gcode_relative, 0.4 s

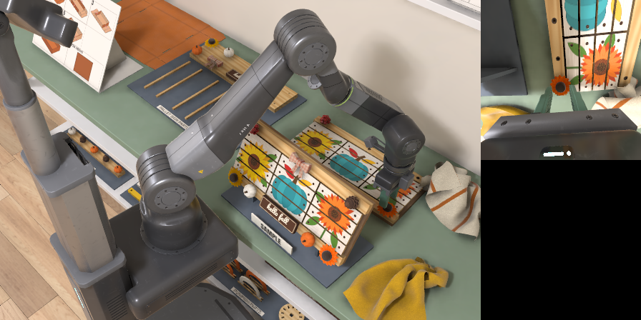R 556 -261 78, 0 -1 -100, 99 14 0, 34. Base. Camera -300 -776 1229, 40 55 -73, 79 -61 -2

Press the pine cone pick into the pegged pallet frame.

G91 G1 X10.6 Y59.7 Z21.5 A0.1 B0.0 C0.0 S43.7
